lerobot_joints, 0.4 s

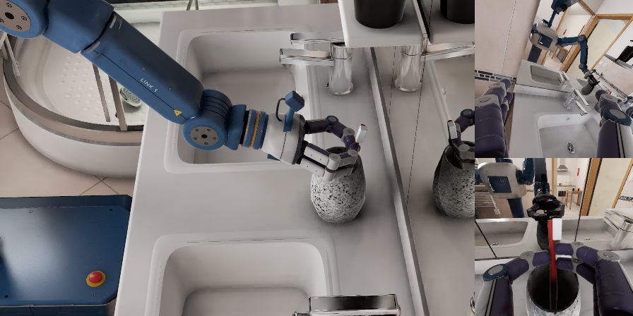R joints 126 21 84 -14 35 84, 808 -386 130, 97 -10 -24, -9 -99 5, 5, tips 0 -13 129, 12 8 130, -12 9 130. L joints 164 40 126 -43 34 105, 627 233 250, 90 -40 -15, -31 -86 40, 126, tips 0 75 145, 12 -74 147, -12 -74 147. Torso joints 610. Camera 685 -1221 916, -5 73 -69, 100 1 -7
{"right_j1.pos": 126.4, "right_j2.pos": 21.0, "right_j3.pos": 84.0, "right_j4.pos": -14.1, "right_j5.pos": 35.0, "right_j6.pos": 83.8, "right_grip.pos": 4, "right_thumb_x.pos": 0.0, "right_thumb_y.pos": -13.0, "right_thumb_z.pos": 128.8, "right_index_x.pos": 11.5, "right_index_y.pos": 8.2, "right_index_z.pos": 130.0, "right_middle_x.pos": -11.5, "right_middle_y.pos": 9.2, "right_middle_z.pos": 130.2, "left_j1.pos": 164.3, "left_j2.pos": 40.1, "left_j3.pos": 126.4, "left_j4.pos": -43.3, "left_j5.pos": 33.7, "left_j6.pos": 104.5, "left_grip.pos": 100, "left_thumb_x.pos": 0.0, "left_thumb_y.pos": 75.0, "left_thumb_z.pos": 145.5, "left_index_x.pos": 11.5, "left_index_y.pos": -74.1, "left_index_z.pos": 146.6, "left_middle_x.pos": -11.5, "left_middle_y.pos": -74.1, "left_middle_z.pos": 146.6, "t1.pos": 609.5}

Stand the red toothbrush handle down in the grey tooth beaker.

{"right_j1.pos": 127.4, "right_j2.pos": 21.4, "right_j3.pos": 85.6, "right_j4.pos": -13.9, "right_j5.pos": 35.6, "right_j6.pos": 83.0, "right_grip.pos": 16, "right_thumb_x.pos": 0.0, "right_thumb_y.pos": -24.8, "right_thumb_z.pos": 129.4, "right_index_x.pos": 11.5, "right_index_y.pos": 20.3, "right_index_z.pos": 130.2, "right_middle_x.pos": -11.5, "right_middle_y.pos": 21.3, "right_middle_z.pos": 130.4, "left_j1.pos": 164.3, "left_j2.pos": 40.1, "left_j3.pos": 126.5, "left_j4.pos": -43.3, "left_j5.pos": 33.6, "left_j6.pos": 104.5, "left_grip.pos": 100, "left_thumb_x.pos": 0.0, "left_thumb_y.pos": 75.1, "left_thumb_z.pos": 145.5, "left_index_x.pos": 11.5, "left_index_y.pos": -74.1, "left_index_z.pos": 146.6, "left_middle_x.pos": -11.5, "left_middle_y.pos": -74.1, "left_middle_z.pos": 146.6, "t1.pos": 609.5}
